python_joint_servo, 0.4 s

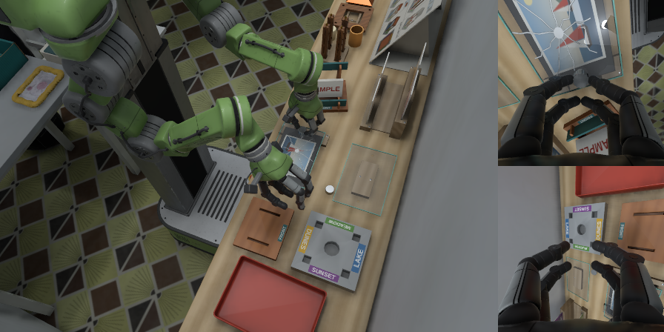R joints -4 -36 56 111 128 120 -41, 469 -216 191, 56 -15 -82, -83 -4 -56, 32, tips 19 -24 147, 18 24 146, -18 24 147, -18 -24 146. L joints -21 -40 80 62 43 -128 46, 397 86 52, 2 4 -100, -93 36 0, 20, tips 18 17 146, 18 -18 147, -18 -8 143, -18 8 143. Torso joints 701. Base. Camera 595 -561 986, -28 42 -86, 92 39 -11
right.servo_j([-0.077, -0.621, 0.970, 1.934, 2.236, 2.089, -0.711])
right.gripper.move(0.032)
right.move_thumb(0.019, -0.024, 0.147)
right.move_index(0.018, 0.024, 0.146)
right.move_middle(-0.018, 0.024, 0.147)
right.move_ring(-0.018, -0.024, 0.146)
left.servo_j([-0.375, -0.699, 1.405, 1.081, 0.748, -2.231, 0.796])
left.gripper.move(0.020)
left.move_thumb(0.018, 0.017, 0.146)
left.move_index(0.018, -0.018, 0.147)
left.move_middle(-0.018, -0.008, 0.143)
left.move_ring(-0.018, 0.008, 0.143)
torso.move(0.701)
base.move(0.000, 0.000, 0.000)

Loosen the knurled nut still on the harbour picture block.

right.servo_j([-0.077, -0.622, 0.977, 1.933, 2.232, 2.096, -0.716])
right.move_index(0.018, 0.025, 0.147)
right.move_ring(-0.018, -0.024, 0.147)
left.servo_j([-0.387, -0.757, 1.479, 1.041, 0.791, -2.269, 1.818])
left.gripper.move(0.005)
left.move_thumb(0.018, 0.012, 0.144)
left.move_index(0.018, -0.009, 0.143)
left.move_middle(-0.018, -0.010, 0.144)
left.move_ring(-0.018, 0.010, 0.144)
torso.move(0.699)
